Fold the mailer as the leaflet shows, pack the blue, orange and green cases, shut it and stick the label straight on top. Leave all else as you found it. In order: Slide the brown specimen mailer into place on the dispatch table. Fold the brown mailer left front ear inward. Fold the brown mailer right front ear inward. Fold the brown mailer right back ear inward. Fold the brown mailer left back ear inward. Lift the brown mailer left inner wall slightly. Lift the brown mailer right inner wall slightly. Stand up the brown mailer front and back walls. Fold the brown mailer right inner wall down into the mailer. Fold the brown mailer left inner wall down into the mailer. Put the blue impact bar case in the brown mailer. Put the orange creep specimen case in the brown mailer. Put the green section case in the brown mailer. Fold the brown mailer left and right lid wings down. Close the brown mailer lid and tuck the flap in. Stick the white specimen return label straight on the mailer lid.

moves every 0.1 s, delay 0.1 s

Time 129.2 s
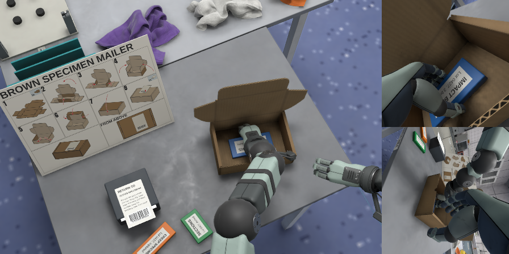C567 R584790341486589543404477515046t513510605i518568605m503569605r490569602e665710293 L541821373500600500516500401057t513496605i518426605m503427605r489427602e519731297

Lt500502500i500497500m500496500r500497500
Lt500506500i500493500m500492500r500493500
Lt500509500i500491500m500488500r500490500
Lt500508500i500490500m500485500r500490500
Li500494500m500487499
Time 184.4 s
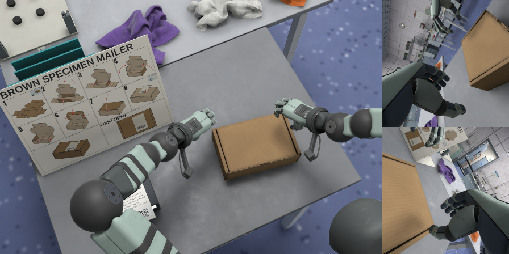C567 R562788379491598518425482563033t513519604i517563605m504565605r490566602e629696332 L503788373504594534423525442047t513495605i518434605m503436606r490436602e456700298

R532494511505477498500t500493500i500503500e533512492 Lt500490500i500505500m500504500r500504500
R520496506503485499500t500498500i500501500 Lt500491500i500503500
Rt500499500 Lt500498500i500501500
Lt501491498i500507499m500503499
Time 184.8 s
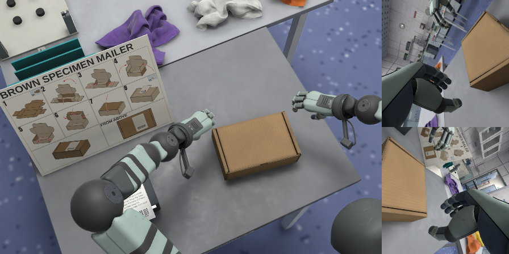C567 R573786383487597520411479540040t513513604i517565605m504566605r490566602e644701328 L503788372504594534423525442030t512484605i518442605m503442606r490442602e456700298

L499500499t500497500i500501500m500501500
Lt500495499i500502499m500501499
Lt500499500i500497500m500499500
Lt500499500 B498499505
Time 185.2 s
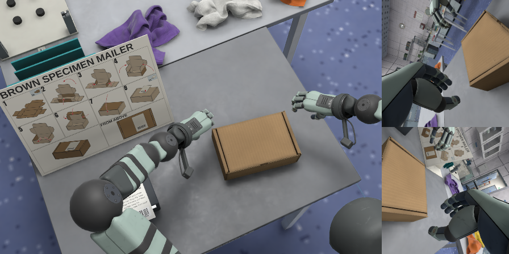C567 R573787383487597520411480540040t513513604i517565605m504566605r490566602e644701328 L503788372504594534423525442023t513479604i518444605m503443605r490442602e456700298

B491496518
B483492535
R501498496501500500500 B476488550
R501497496 B471486561
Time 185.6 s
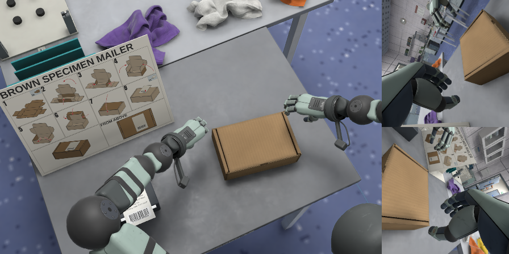C567 R566787380486597519408480533040t513513604i517565605m504566605r490566602e642701329 L497789364502594534427524436024t513479604i518442605m503443605r490442602e456700289

B469485565
B470485565
B473486559
B477489548
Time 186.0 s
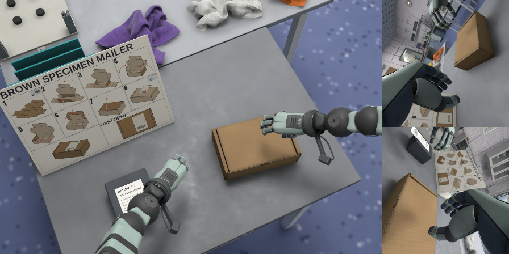C567 R549786366482597517403479515040t513513604i517565605m504566605r490566602e633701332 L485788338496594534440525424024t513479604i518442605m503443605r490442602e458700258

B484493533
B493496516
R500500500
hold
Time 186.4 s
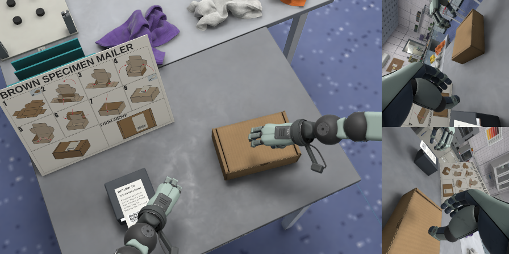C567 R544786360481597515402479507040t513513604i517565605m504566605r490566602e629701333 L481788326493594533447525419024t513479604i518442605m503443605r490442602e463700241

hold
hold
hold
hold
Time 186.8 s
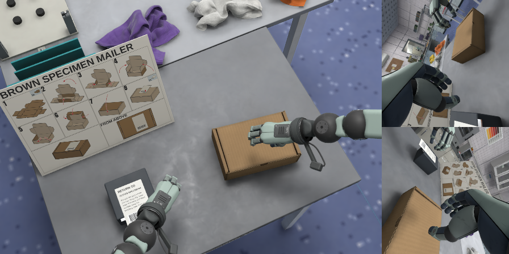C567 R544787360481597515402479507040t513513604i517565605m504566605r490566602e629701333 L481788327493594533447525419024t513479604i518442605m503443605r490442602e462700241

hold
hold
hold
R510503515501497497500 L496500491506493498500
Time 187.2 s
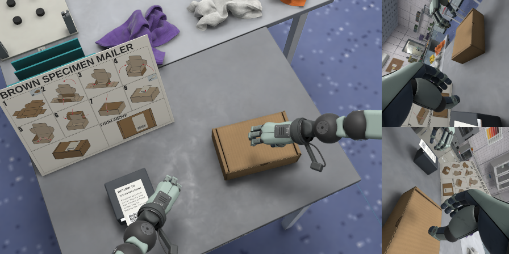C567 R544787360481597515402479507040t513513604i517565605m504566605r490566602e629701333 L481788327493594533447525419024t513479604i518442605m503443605r490442602e462700241

R520506530502494495500 L492502482512485495500
R523507536502493494500 L490503479514482493500
R522507537501493493500 L491503480514483494500
R522508538501493493500 L491503480514483494500
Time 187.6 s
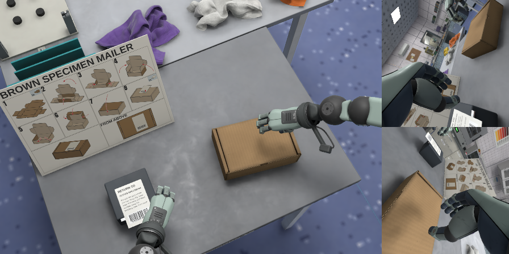C567 R551789373486598516401486499040t513513604i518565605m504566605r490566602e629703334 L478789321491588546466541415024t513479604i518442605m503443605r490442602e457706232

R521508535502494494500 L491503480514482494500
R514504520502496497500 L491503481514482494500
R506501506 L491503481515483494500
R501499500500500500500 L490502480515483494500
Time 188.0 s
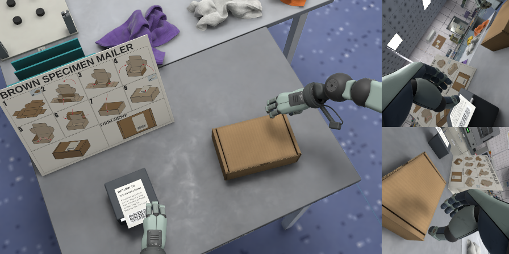C567 R559792385492598517401493491040t513513604i518565605m504566605r490566602e626706337 L473790313485579560494560420024t513479604i518442605m503443605r490442602e450721221

R500499499 L489502481514483494500
L491502483513484495500e500543504
L493502485512485496500e502545501
L494501487509488497500e504538495
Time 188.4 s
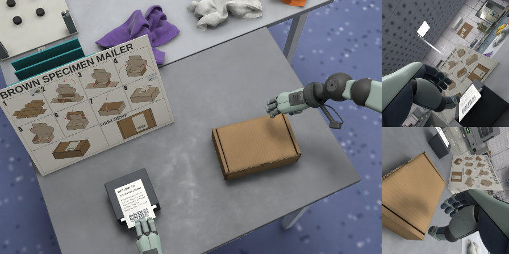C567 R559792385492598516401493491040t513513604i518565605m504566605r490566602e626707337 L469792306475568569517573434024t513479604i518442605m503443605r490442602e448740219

L496500492505494498500
hold
L501500500
hold
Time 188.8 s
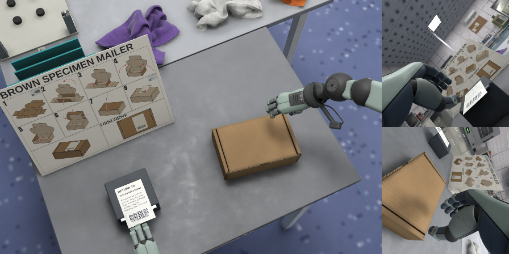C567 R559792385492598516401493491040t513513604i518565605m504566605r490566602e626707337 L467792303471564571524577441024t513479604i518442605m503443605r490442602e449749217

hold
L500511503e502509505
L499523507e504519507
L497529511e505522507
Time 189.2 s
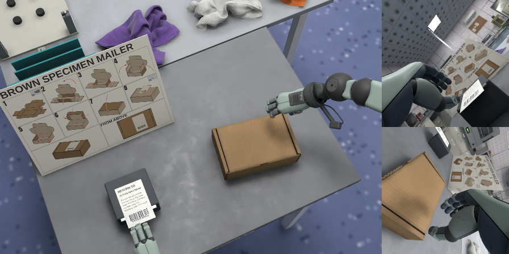C567 R559792385492598516401493491040t513513604i518565605m504566605r490566602e626707337 L467795304471564571524577441024t513479604i518442605m503443605r490442602e449751218

L496526512e506521505
L494518517e505516505
L491509521e503508507
L493503518
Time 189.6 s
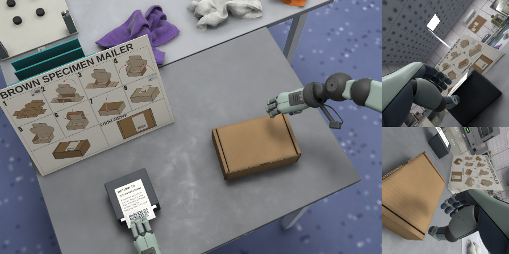C567 R559792385492598516401493491040t513513604i518565605m504566605r490566602e626707337 L464805312471564571524577441024t513479604i518442605m503443605r490442602e452760221

L496499511
L498498505
hold
hold
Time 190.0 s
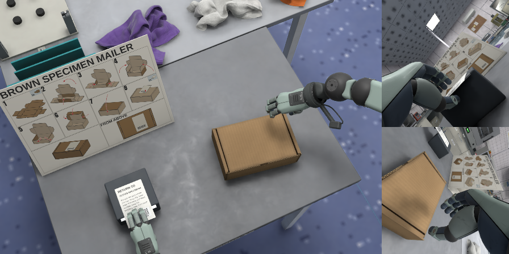C567 R559792385492598516401493491040t513513604i518565605m504566605r490566602e626707337 L463805316471564571524577441024t513479604i518442605m503443605r490442602e452759222

Lt500498500m500501500r500502500
Lt500495500i500504500m500505500r500505500
hold
Lt500496500m500505500r500505500
Lt500496500i500504500m500505500r500505500
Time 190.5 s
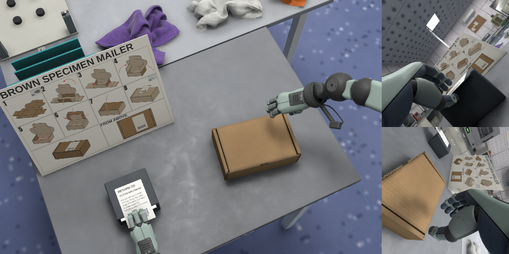C567 R559792385492598516401493491040t513513604i518565605m504566605r490566602e626707337 L463805316471564571524577441016t513475604i518445605m503447605r490446602e452759222

Lt500496500i500504500m500505500r500505500
Lt500496500m500505500r500505500
Lt500496500i500504500m500505500r500505500
Lt499496500i500504500m500505500r500505500
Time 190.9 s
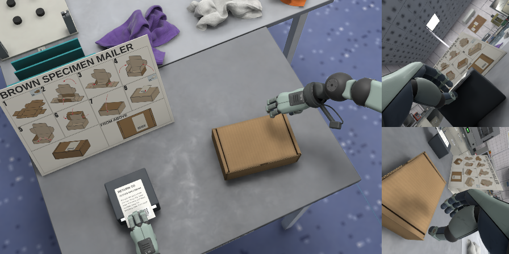C567 R559792385492598516401493491040t513513604i518565605m504566605r490566602e626707337 L463805316471564571524577441007t513471604i518449605m503452605r490452602e452759222

Lt499496500i500504500m500505500r500505500
Lt500495500i500504500m501500500
Lt500497500i500504500
Lt500499499i500505500r500501499
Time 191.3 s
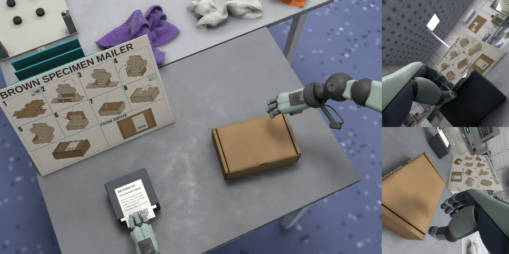C567 R559792385492598516401493491040t513513604i518565605m504566605r490566602e626707337 L463805316471564571524577441002t513469605i518454605m503454606r490456603e452759222

Lt501492497i500503499m500505498r500503499
Lt502478491i499509495m500508496r500504498
Lt504467483i499515491m500511495r501505498
L501500499t505467481i499518490m501512494r501506497
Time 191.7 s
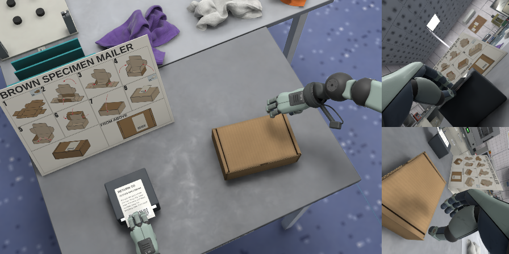C567 R559792385492598516401493491040t513513604i518565605m504566605r490566602e626707337 L463805316471564572524577441000t513465604i517455605m503454606r489456603e452759222

L501496499t505470483r501507497
L501488498
L501472498m498512494r501507497
L502457497
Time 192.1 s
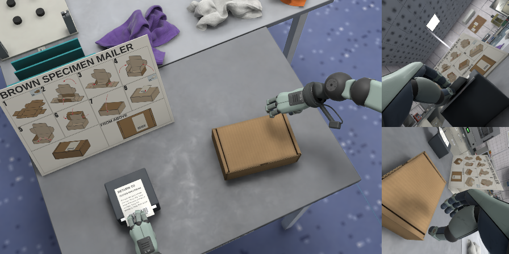C567 R558792385492598516401493491040t513513604i518565605m504566605r490566602e626707337 L463801316471564571524577441000t513463603i517456604m507456605r489459602e451758222

L502449497m497513493
L501452498
L501471499
L501489500
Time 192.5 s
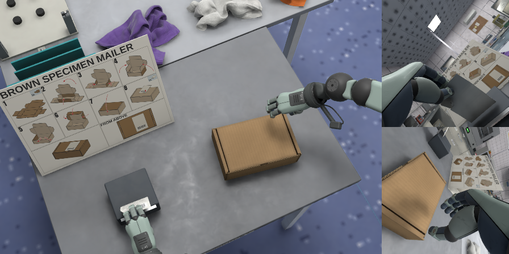C567 R559792385492598516401493491040t513513604i518565605m504566605r490566602e626707337 L463782315471564571524577441000t512462603i516455605m503455606r490463600e449748214

Lt506473484i500519490m502511493
hold
L504499501
L519499511e500509523
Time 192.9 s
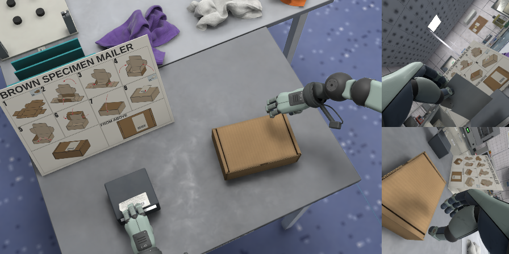C567 R559792385492598516401493491040t513513604i518565605m504566605r490566602e626707337 L463781316471564571524577441000t512462603i517455605m503455605r490463600e449746213

L535499523500501501500e503519543
L543500529500502501500e508522554
L544500530500502500500e513522555
L545499529500502500500e519530549
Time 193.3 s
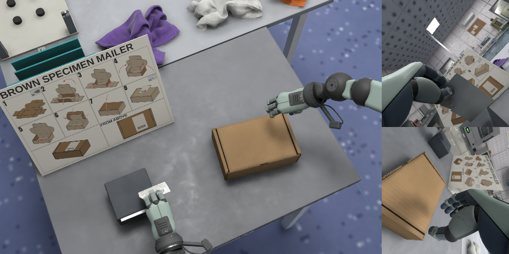C567 R559792385492598516401493491040t513513604i518565605m504566605r490566602e626707337 L480781327473564572523577440000t512462603i517455605m503455605r490463600e452755234

L544498527e525538541
L543499526501502500500e531540536
L543500527t505474485m501512493e534536534
L543499528500502501500e536529533
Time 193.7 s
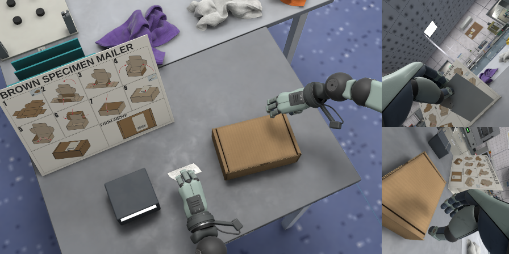C567 R559792385492598516401493491040t513513604i518565605m504566605r490566602e626707337 L499781339475564573521577439000t512462603i517455605m503455605r490463600e465771250

L543499528500502501500e536519534
L543500528500502500500e535511534
L543499528500502500500e535505532
L543498528500502500500e534499531
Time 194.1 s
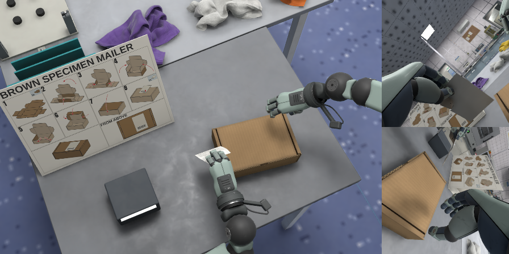C567 R559792385492598516401493491040t513513604i518565605m504566605r490566602e626707337 L516781351477564573519577439000t512462603i517455605m503455605r490463600e477777261

L543499527500502500500
L543499527500502500500
L543499527500503499500
L543499527e531486523
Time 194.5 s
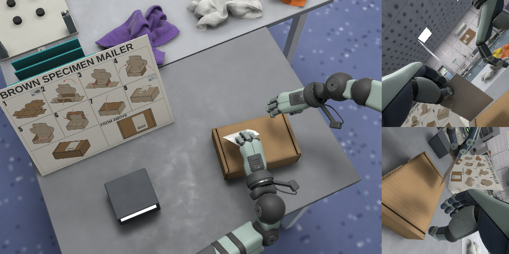C567 R559792385492598516401493491040t513513604i518565605m504566605r490566602e626707337 L534781363479565573517576438000t512462603i517455605m503455605r490463600e493776274

L540499525500502500500e530484521
L524499515
L508500503
hold
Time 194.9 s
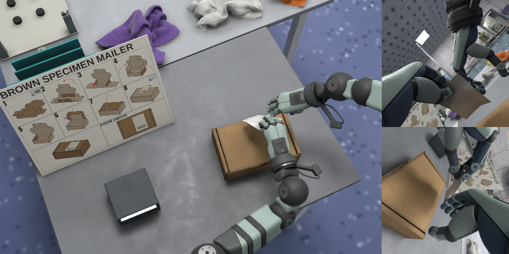C567 R559792385492598516401493491040t513513604i517565605m504566605r490566602e626707337 L548781372480565574516576438000t513462603i517455605m503456605r490463600e505771282

Lt505475486i499520489
hold
hold
R508499501
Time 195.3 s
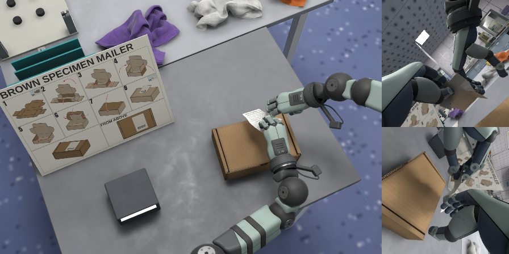C567 R559792385492598516401493491040t513513604i517565605m504566605r490566602e626707337 L548781372481565574516576438000t513462603i518455605m503456605r490463600e505771282

R515499502
R518499503
R517499503
R511499502
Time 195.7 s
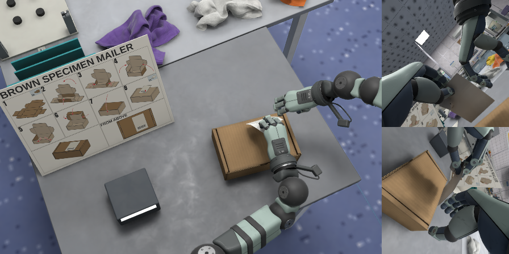C567 R565792386492598516401493491040t513513604i518565605m504566605r490566602e629707336 L548781372481565574516576437000t513462603i518455605m503456605r490463600e505772282

hold
hold
R499499498
hold
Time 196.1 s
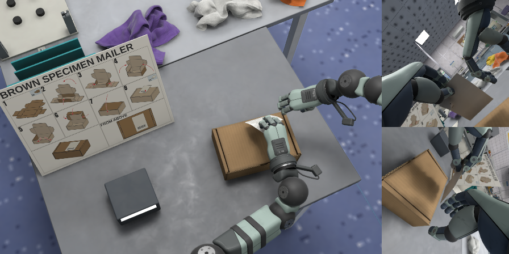C567 R567792387492598516401493491040t513513604i518565605m504566605r490566602e630707336 L548781372481565574516576437000t513462603i518455605m503456605r490463600e505772282

hold
L499506499500503500500
L498512499500506501500
L497513497500505501500
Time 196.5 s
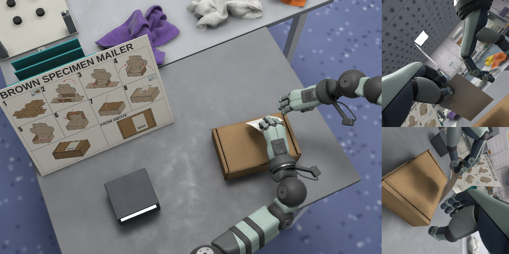C567 R567792387492598516401493491040t513513604i518565605m504566605r490566602e630707336 L548784372483565575513576437000t513462603i518455605m503456605r490463600e503773280

L500511495
L502513490
L504515485
L504515485
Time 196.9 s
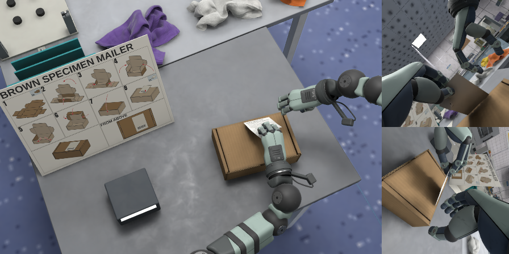C567 R567792387492598516401493491040t513513604i518565605m504566605r490566602e630707336 L548789370484564575511576437000t513462603i518455605m503456605r490463600e502775279

L503514486
L502514488t504476486e505510495
L502515490
L502514492
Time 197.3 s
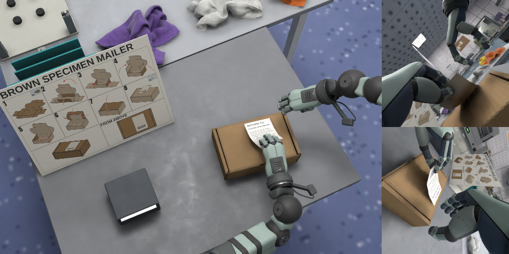C567 R567792387492598516401493491040t513513604i518565605m504566605r490566602e630707336 L549795364484565575512576437000t513462603i518455605m503456605r490463600e503778277

L501512494
L500507496
hold
hold
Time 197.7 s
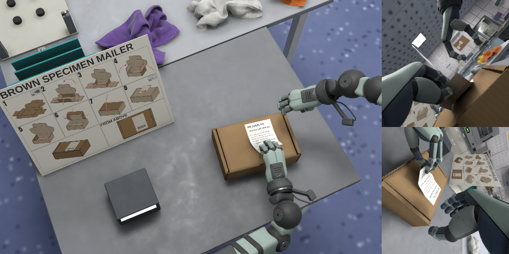C567 R567792387492598516401493491040t513513604i518565605m504566605r490566602e630707336 L550800363484564575512576437000t513462603i518455605m503456605r490463600e504780276

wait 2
L499499499
Lt504476487i498521488
L498499498
hold
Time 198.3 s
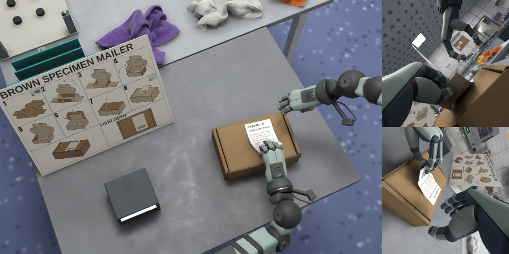C567 R567792387492598516401493491040t513513604i518565605m504566605r490566602e630707336 L550800363484564575512576437000t513462603i518456605m503456605r490463600e504780276

hold
hold
R482501493497498498500t500503500i500496500m500496500r500496500
R464503487493495496500t500505500i500495500m500495500r500495500
R456505484491494495500i500495500m500495500r500495500
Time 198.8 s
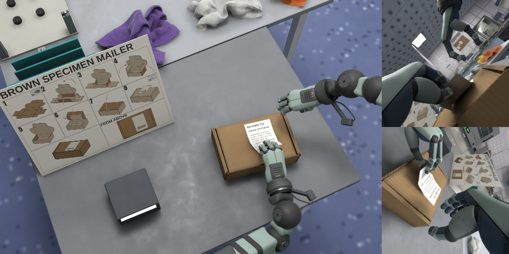C567 R562793385493599513401495489037t513514604i517564605m504564605r490565602e624708337 L550800363484564575511576437000t513462603i517456605m503456605r490463600e504780276

R457506484491494496500t500504500i500497500m500496500r500496500
R464514487492494496500t500507499i500495499m500498499
R474522491493494496500t499500500i500499500m500499500
R486522494495496498500t500502500i500498500m500499500
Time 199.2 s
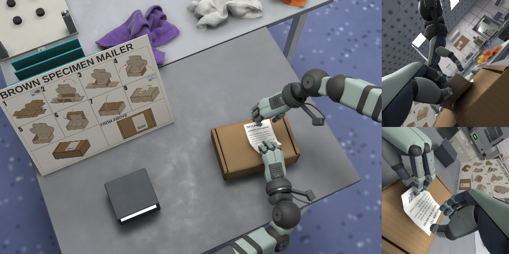C567 R547797380499600501402499481028t513519604i517559605m504560605r490560602e612712340 L549800363484564575512576437000t513463603i517456605m503456605r490463600e504780276

R496515497t500499500i500501500 Lt503482491i499516491m501509495
R500510499i500501500 Lt501494498i500506498m500503499
R500509498 L501499498t500501500i500499500m500499500
R500507498m499502501 Lr500499500
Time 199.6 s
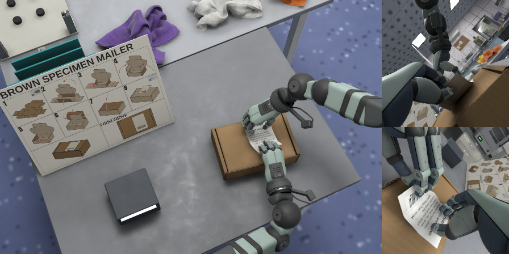C567 R543804379500600497402499478026t513520604i517559605m504557604r490560602e607719342 L549800363484564575511576437000t513463603i518455605m504455606r490463600e504780276

R501508498 Lt500501500i500499500r500498500
R501508499m499503501 Lt500501500m500499500r500498500
Rt500500501m500504502 Lt500503500i500498500m500497500r500496500
Lt500503500i500497500r500496500
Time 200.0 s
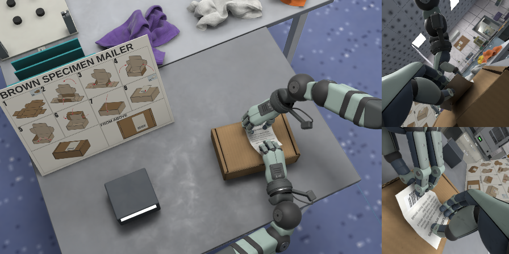C567 R543804379500600497402499478026t513519604i517558605m503557604r490560602e606720342 L550800362484564575512577437000t513465603i518453605m503453606r490461599e504780276

Rm500505502 Lt500508500i500495499m500495499r499491501
Lt500510501i500496500m500496500r499491502
Lt500511501i500498500r499491502
Rm500506502 L500500498t500507501i500498500m500497500r500493502
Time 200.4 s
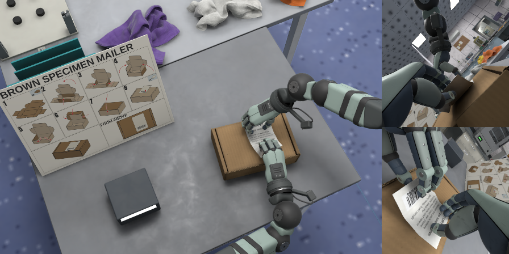C567 R543804379500600497402500478026t513520604i517559605m503557605r490560602e606720342 L550800362484564575511576437010t512471603i518449605m503449605r490453601e504780276

L500500496t500505501i500495501m500495500r500492501
L501499492
Rm499506502 L502499487i500496500
Rm499507502 L502500488r500498500
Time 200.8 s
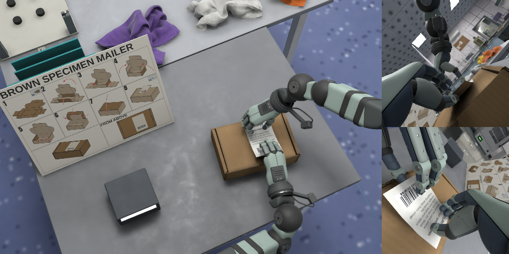C567 R543804379500600497402500478026t513520604i517559605m504558605r490560602e606720342 L550800360484564575511576437021t512477605i518444606m503444605r489444602e504780276

hold
hold
Rm500507502
hold
hold
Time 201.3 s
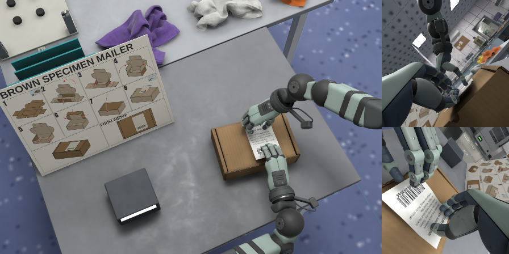C567 R543804379500600497402500478027t513520605i517559605m503559605r490560602e606720342 L551800358484564575511576437022t512478605i518443605m503444605r489443602e505781276

Rt498499500
hold
hold
Rt498499501m500507503 L500500500e500495503
Le499483512
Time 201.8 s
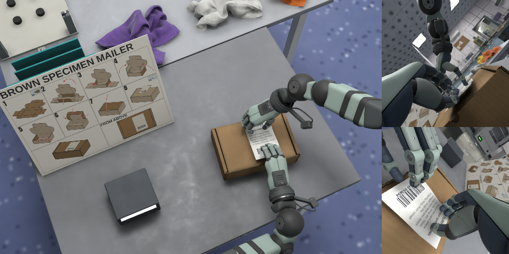C567 R543804379500600497402500478027t513520604i517559605m503559605r490560602e606720342 L551800358484564575512576437022t512478605i518443605m503444605r489443602e505780276

Rm500508503 Le500473518
Le500468519
Rt498499500 Le503467518
L500500500e505467516
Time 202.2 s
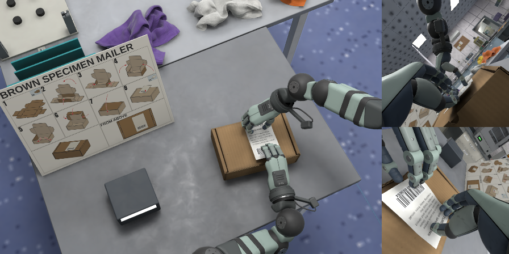C567 R543804379500600497402499478027t513520605i517559605m503559605r490560602e606720342 L551800358484564575511577437022t512478605i518443605m503444605r489443602e505767284

Le506468514
Rt497499500 Le503471510
Le502474508
L500500499499500499500e499476506
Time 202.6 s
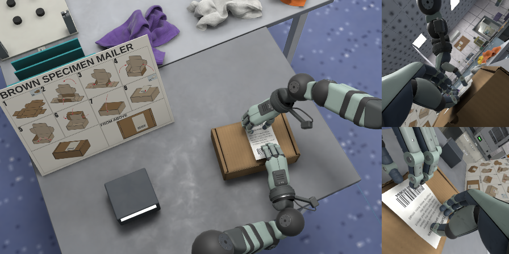C567 R543804379500600497402499478027t513520605i517559605m503559605r490560602e606720342 L551800358484564575511577437022t512478605i518443605m503444605r489443602e508757288

Le497481504
Rt497498499 Le496483502
Le496486501
Le496488501
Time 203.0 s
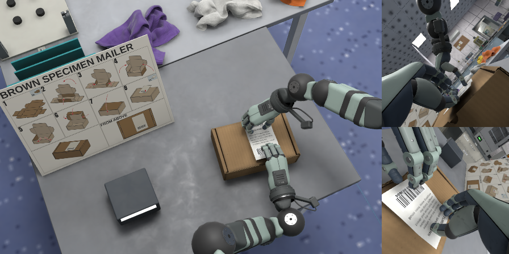C567 R543804379500600497402499478027t513520605i517559605m503559605r490560602e606720342 L551800358484564575512577437022t512478605i518443605m503444605r489443602e508748290

Rt497499500 L499500499e496490500
Rt498499500m500505502 Le496491500
Rt500505500i500497500m500501501 L499500499e497492500
Rt501510499i500495499m500498500 Le498494500
